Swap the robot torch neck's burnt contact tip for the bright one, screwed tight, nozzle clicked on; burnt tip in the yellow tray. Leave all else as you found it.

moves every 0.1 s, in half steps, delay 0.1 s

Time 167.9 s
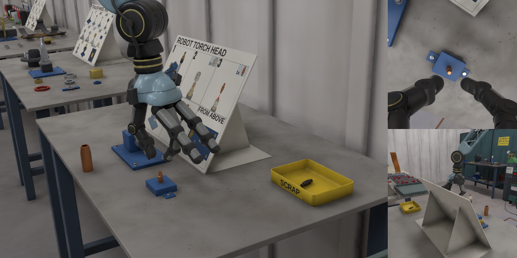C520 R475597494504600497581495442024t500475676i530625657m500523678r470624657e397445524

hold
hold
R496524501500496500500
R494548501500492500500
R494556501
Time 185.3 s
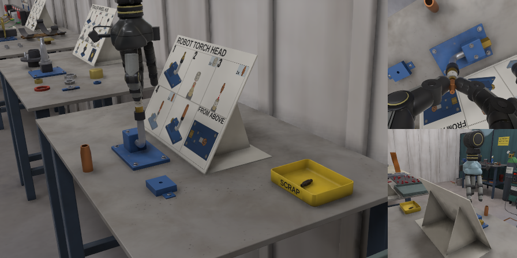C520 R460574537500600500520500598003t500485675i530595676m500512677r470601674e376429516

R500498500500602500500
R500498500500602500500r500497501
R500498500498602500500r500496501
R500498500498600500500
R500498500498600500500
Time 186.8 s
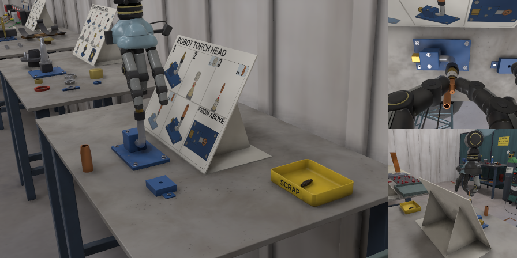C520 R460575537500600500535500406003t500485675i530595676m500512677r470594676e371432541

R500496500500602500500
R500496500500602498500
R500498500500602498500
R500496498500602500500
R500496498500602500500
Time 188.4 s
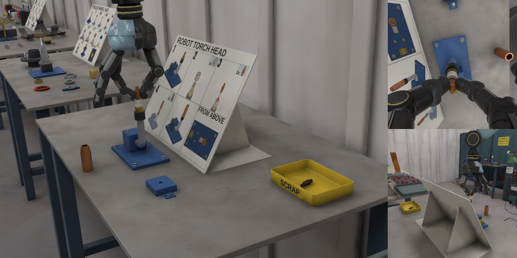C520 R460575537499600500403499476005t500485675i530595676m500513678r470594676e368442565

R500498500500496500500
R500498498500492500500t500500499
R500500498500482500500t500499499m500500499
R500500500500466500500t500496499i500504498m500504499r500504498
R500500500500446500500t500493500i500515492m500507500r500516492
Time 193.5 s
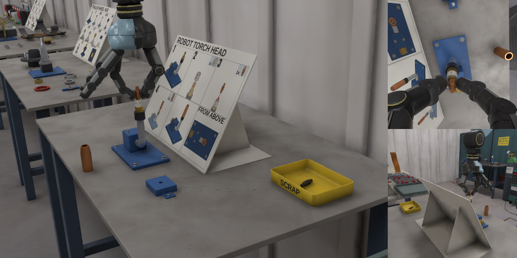C520 R460574537500600500403500477010t500481676i530625657m500515679r470624657e381431496

Rt500503499m500494498
Rt500514493i500497502m500476488r500496504
Rt500525487i500494505m500460476r500493506
Rt500530483i500493506m500454469r500493506
R500498500500518500500i500492506r500492506
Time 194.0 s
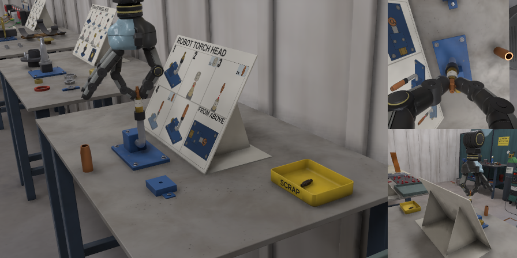C520 R460574537500600500403500477004t500485675i530620661m500512678r470619662e381432496

R500498500500540500500i500492506r500492506
R500498500500568500500i500492506r500492506
R500498500500586500500i500492505r500492505
R500498500500598498500i500492505r500492505
R500498500498600499500i500493504r500494504
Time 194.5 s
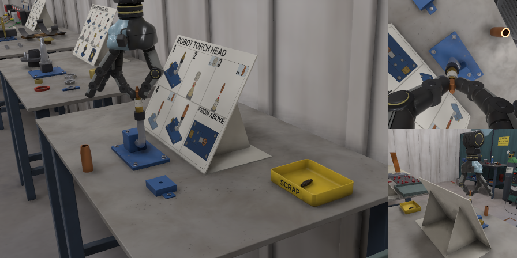C520 R460574537499600500406499535003t500485675i530607671m500512678r470606671e380430502

R500498500498600500500i500493504r500494504
R500498500500598500500
R500498500500598498500i500495502r500499500
R500498500498600499500
R500498500498600500500i500497501r500501499
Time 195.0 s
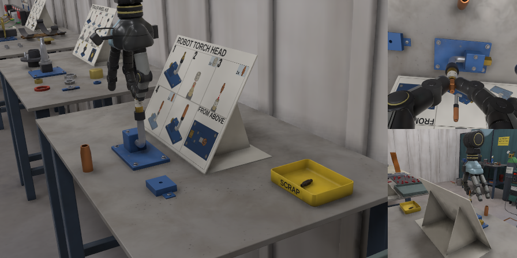C520 R460574537500600500458500591003t500485675i530599675m500512678r470601674e378429509

R500498498500600500500i500496501r500497501
R500498498500600498500
R500498500498600499500r500496502
R498498500498598500500r500496502
R500498500500598500500
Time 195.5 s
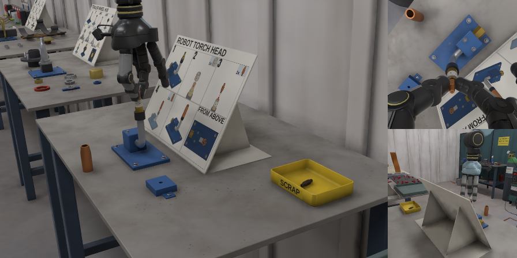C520 R460575537500600500543500590003t500485675i530594676m500512678r470598675e376429517

R500498498500600500500e489502540
R498498500498600500500
R498498500498600500500
R500498500498598500500
R500498500500598500500
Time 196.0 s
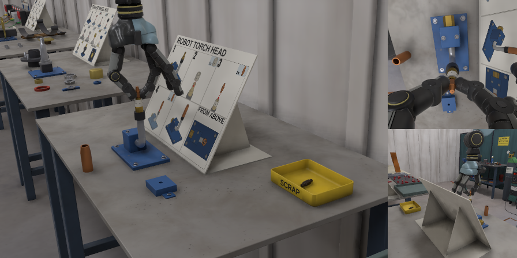C520 R460575537500600500599500516003t500485675i530594676m500512678r470595676e373430528

R500498500500600500500
R498498500500600498500
R500498500498600500500
R500498500498600500500
R500498500500600500500
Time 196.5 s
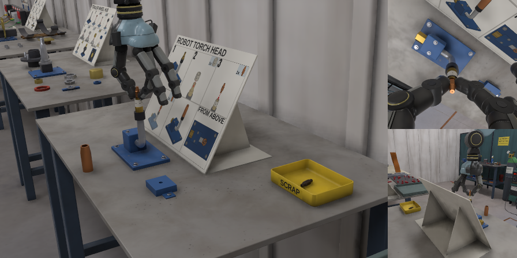C520 R460575537500600500581500442003t500485675i530594676m500512678r470595676e372431534

R500496500500602500500
R500498500500604500500
R500498500500604500500
R500496500500604498500
R500496500500604498500
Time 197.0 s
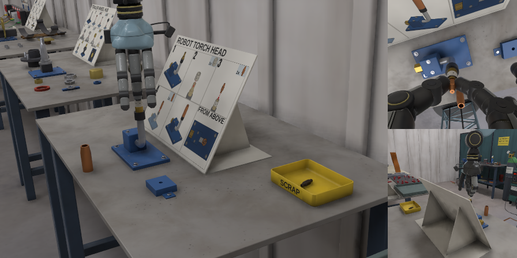C520 R460575537500600500496500400003t500485675i530594676m500512678r470595676e370434546

R500496500500604500500
R500496500500602500500
R500496500500602500500
R500496500500604498500
R500496498500604498500
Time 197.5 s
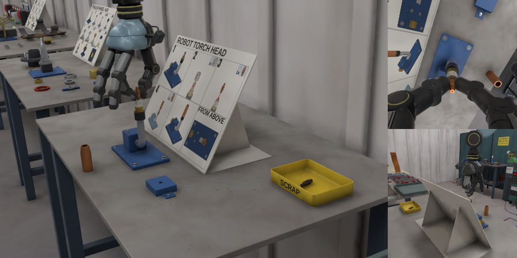C520 R460575537499600500419499442003t500485675i530594676m500512678r470595676e368439559

R500496498500594498500
R500496500500580500500
R500496498500564500500
R500496498500552500500
R500496498500540498500
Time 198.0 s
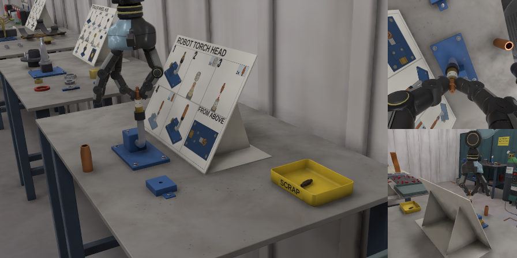C520 R460575537499600500400499500004t500485675i530594676m500512678r470595676e367443567

R500496500500532498500e496520534
R500496502500520500500
R500498502500510500500
R500496502
hold
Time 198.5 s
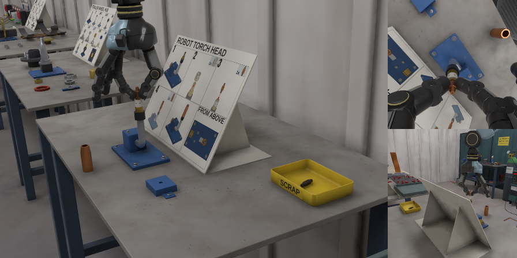C520 R460575537499600500402499520004t500485675i530594676m500512678r470595676e367447573

hold
Rt500518492m500470484e496508511
Rt500503499m500494498
R501498504500500500500t500499500m500500501e495516522
R501498504500502500500m500500499e497516521
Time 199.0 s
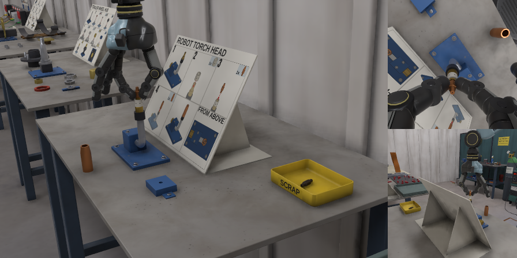C520 R460575537499600500402499520007t500484676i530594676m500514679r470595676e367448574

Rt500500499m500500499e498512517
R499494502t500500499
R498472499500498498500t500496499i500504498m500503499r500504498
R492450500497496497500t500492500i500516492m500508499r500515492
R476444503490488492500t500488500i500518490m500512499r500520488
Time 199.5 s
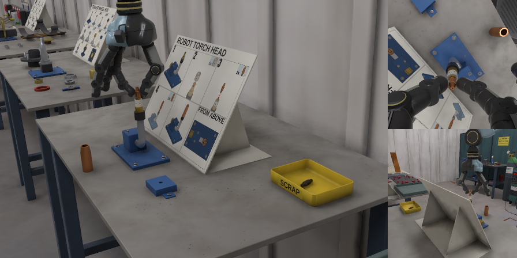C520 R460571537500600499402500521013t500481675i530596675m500517678r470598675e365449577

R462454503483478490500t500488501i500521487m500511500r500520487
R452466505478472487500t500488500i500515489m500510500r500513490
R449474504476470485500t500493500i500511492r500509493
R449480504475470487500r500505495
R448488504473472488500t500499500i500503498
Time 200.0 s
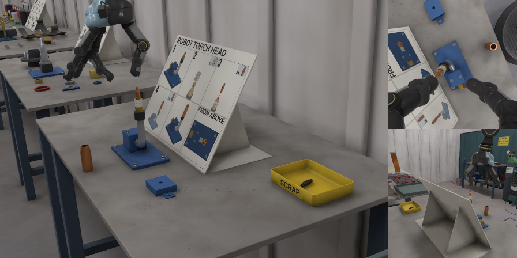C520 R449561538514598484401513497043t500465676i530624658m500532678r470623659e341441579

R445496502471472488500r500502498
R443502503469470489500
R437520504465468490500
R433542505458466489500
R430566506457466490500i500501499
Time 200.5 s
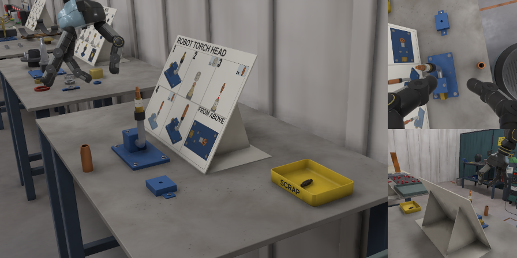C520 R434564538530588464408518466044t500465676i530624658m500532678r470625657e316446590

R431582506457468492500
R436590500458472495500
R443586501460474497500
R448578504465478498500
R455564502471482499500
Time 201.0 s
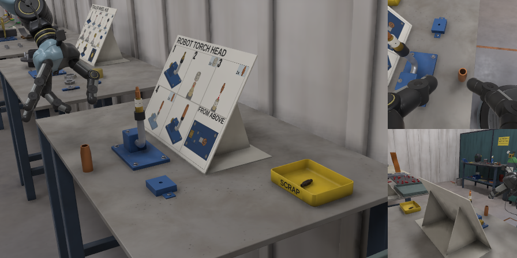C520 R419584538545571446420506440044t500465676i530623658m500532678r470625657e296474610

R467548499479488499500e442600540
R484526500490494500500
R494508499496498501500
hold
hold
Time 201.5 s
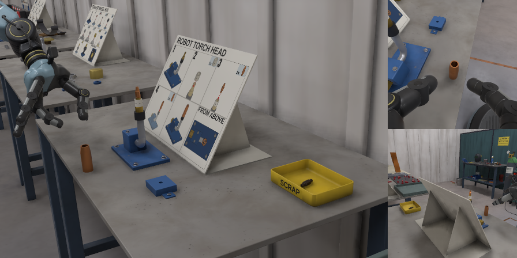C520 R415590538549565442424500435044t500465676i530623658m500532678r470625657e288488616

R509522488e525516513
R518548473m500499500e549534526
R525568459t500506499i500500499m500491498r500498502e577540529
R527568459t500501500i500501498m500499500r500500501
R524556462t500503500i500502498m500497500
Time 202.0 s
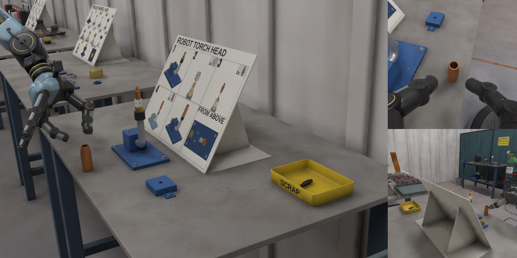C520 R419602532549564441423499436037t500468675i530620661m500528677r470624657e301495621

R522542470t500500501i500503497m500502501
R519530475502500500500i500503497
R517526477i500503497r500501499
R511516485i500503497
Ri500503497
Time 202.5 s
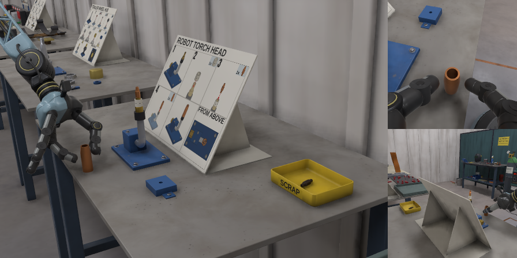C520 R424610525549565441423500436038t500468676i530618663m500529678r470623658e317495622

Ri500503497r500502498
Ri500503497
Ri500504496
R500500500t500504500i500509492m500497500r500502498
Rt500506500m500495500
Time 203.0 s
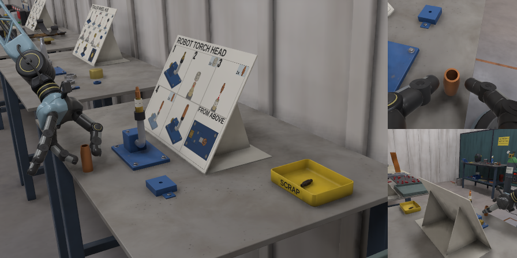C520 R424610525549565442423500436038t500468676i530615665m500529678r470623659e317494621

Rt500506500
Rt500506500m500495500
Rt500506500m500495500
Rt500506500i500504496m500495500
Rt500500499m500495500
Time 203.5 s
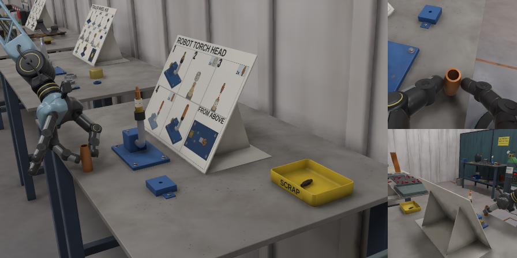C520 R424610526549565442423500436022t500476676i530621661m500522678r470622659e317494621

Rt500506498i500503497m500491497r500502498
Rt500518492i500501499m500474488r500499501
Rt500530486i500498502m500460477r500495504
R502484500t500532484i500495504m500457474r500492506
R502458500t500531485i500494505m500457475r500492506
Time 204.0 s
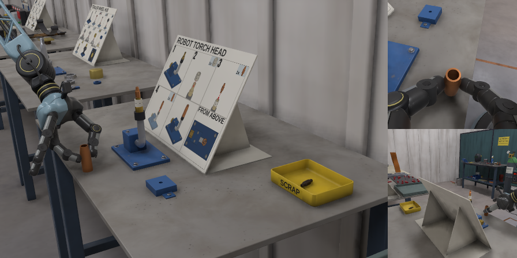C520 R424609526549565442423500436018t500479675i530617664m500520677r470617664e317494621

R504426501i500493505m500456475r500492506
R511402504t500525489i500493505m500462480r500492505
R518390506t500524490m500464481r500492505
R520384508t500526488m500460478
R522384507t500529486m500456474r500494503e452468480
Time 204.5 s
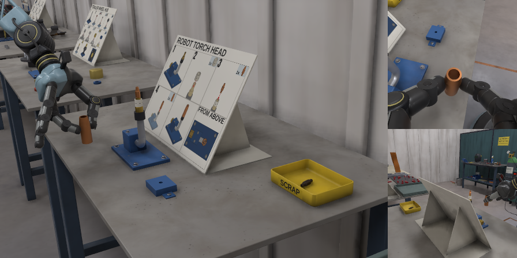C520 R427586527549566442424500436018t500479675i530607671m500520677r470605672e306483616

R525384509498498499500e460464478
R533396509498490500500r500495502e474458475
R542416513500478500500r500495502
R549436515500470500500r500495502
R549454515500466498500
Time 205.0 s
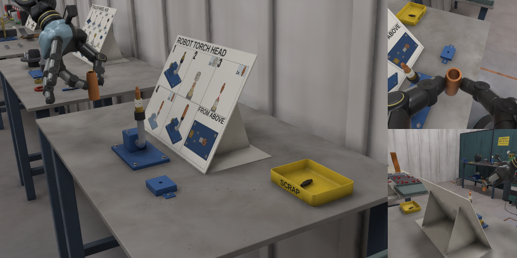C520 R434564529554566448430500428017t500479675i530607671m500520677r470598675e301472610

R546472514500466498500
R546482514500464498500
R557486517500462498500
R570488521500462498500
R571494524500470498500
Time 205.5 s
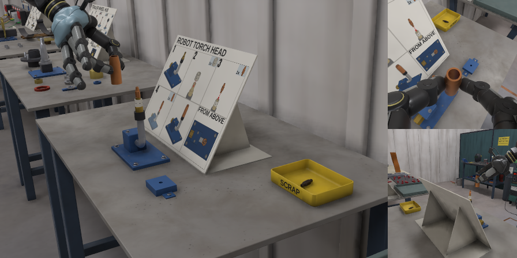C520 R448557534567566466456499410017t500479675i530607671m500520677r470595676e310447591

R563500522501482498500
R539502518
hold
hold
R498500500
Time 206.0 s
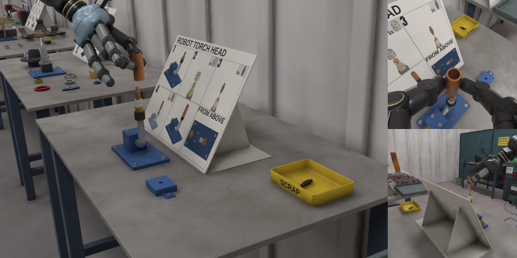C520 R459557538571565474465500406015t500480675i530607671m500518677r470595676e323439581

hold
R498506500498500499500
R490520502495500497500
R484536504493500497500
R486546503495500497500
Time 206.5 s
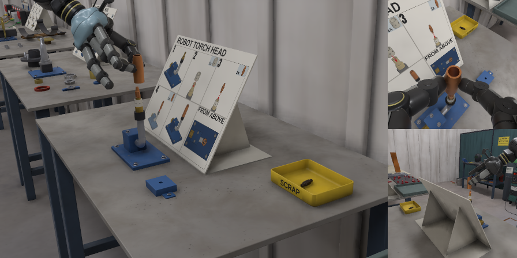C520 R457561538572563472466498406015t500480675i530607671m500518677r470595676e323442585

R494546499e520532532
R498542499e524524523
R500536500e524518515
R500532500e525514509
R500532498e523514509
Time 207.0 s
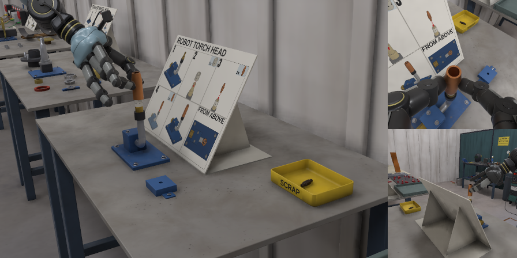C520 R456570538573562471465498406015t500480675i530607671m500518677r470595676e328448591

R499528502e520512508
R500524500e520510506
R500520500e517508504
R502520500e517508504
R504520499e519508504
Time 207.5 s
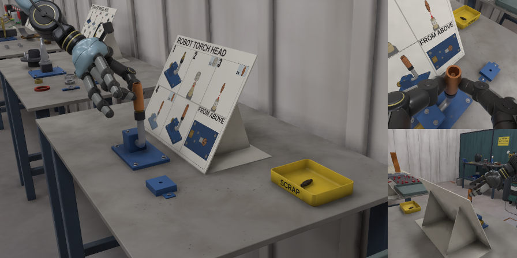C520 R456576538573562472465498406015t500480675i530607671m500518677r470595676e332451593

R504520499e519508502
R504518499e515506501
Re510504500
hold
hold
R504506499
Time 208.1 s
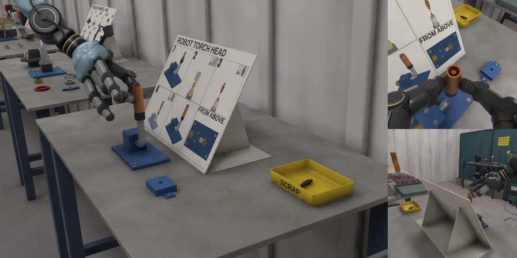C520 R456578538573562472465498406015t500480674i530607671m500518676r470595676e334452594

R502502500
R502498500
R500496502
hold
hold
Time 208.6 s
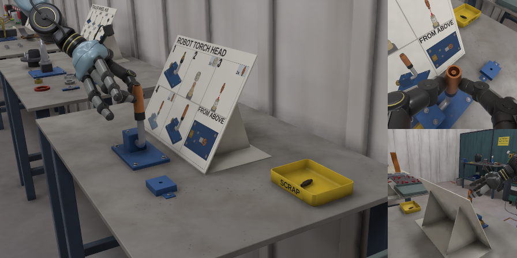C520 R456578538573563471465498406015t500480674i530607671m500518676r470595676e333452593

Rt500522490m500467483
R500500500498498500500t500508497m500488496
Rt500499500m500499500
R500500500500498500500m500499500
Rt500499500m500500499
R500498500
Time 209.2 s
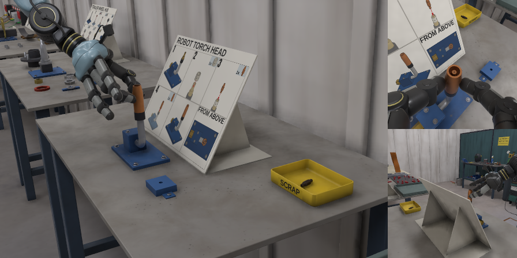C520 R456578538573562472466497406019t500478675i530607671m500521677r470595676e333451593

R487478505500498500500t500497500m500502500
R474454510t500492500i500506496m500506500r500510495
R462434513t500489501i500507495m500512501r500519489
R460430515t500487501i500513490m500513501r500520488
R463428517t500487501i500510492m500512501r500517488
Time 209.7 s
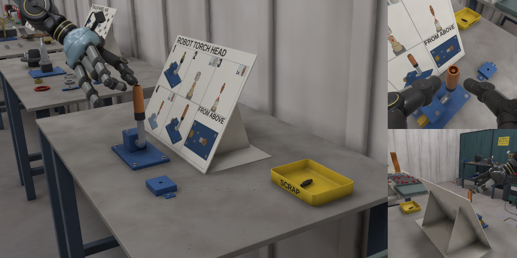C520 R450567541573563473468497405040t500468676i530614666m500532678r470612667e319445589

R462424515t500487500i500509493m500511500r500511492
R462422513t500487500m500511500r500507494
R466428512t500487500i500505495m500512500r500504497
R472440511t500487500m500512500
R481460508t500488500m500512500
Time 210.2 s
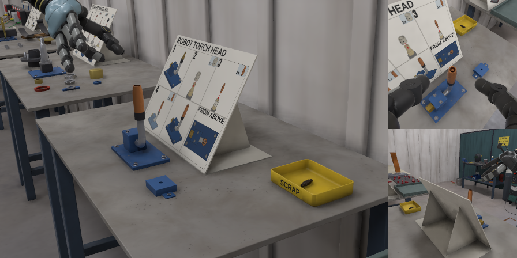C520 R441549544573563473468498405076t500449676i530623658m500549678r470625657e295443584

R491480504t500488500m500512500
Rt500488500m500511500
Rt500488500m500511500
Rt500488500m500511500
Rt500488500m500511500
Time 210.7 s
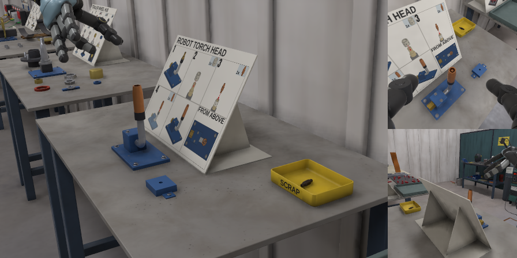C520 R440546545573563473467497406111t500432676i530624657m500567678r470625657e292444585

Rt500487500m500511500
Rt500488500m500511500
Rt500487499m500511499
Rt500491500m500511499
Rt500493501m500509500
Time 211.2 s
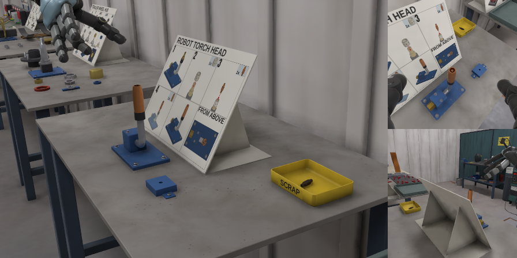C520 R440546545573563473467497406147t500414676i530624657m500585678r470625657e291444585

hold
Rt500495500
Rt500497499
hold
hold
